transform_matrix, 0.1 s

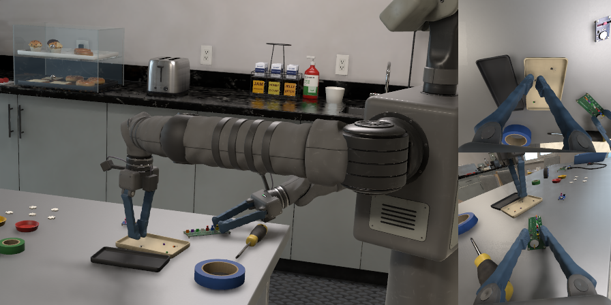R 596 -124 25, 47 82 -32, 87 -50 0, 24. L 682 106 39, 0 2 -100, 4 -100 -2, 6. Camera -397 1285 615, 56 -80 -22, -81 -58 5
right matrix: 0.159 0.866 0.474 0.596 0.279 -0.499 0.820 -0.124 0.947 0.002 -0.321 0.025; gripper: 0.024
left matrix: 0.999 0.035 -0.002 0.682 0.035 -0.999 0.019 0.106 -0.001 -0.019 -1.000 0.039; gripper: 0.006

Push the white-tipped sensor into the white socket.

right matrix: 0.165 0.865 0.473 0.595 0.287 -0.501 0.816 -0.124 0.944 0.001 -0.331 0.017
left matrix: 0.999 -0.039 0.000 0.682 -0.039 -0.999 0.019 0.106 -0.001 -0.019 -1.000 0.035; gripper: 0.008
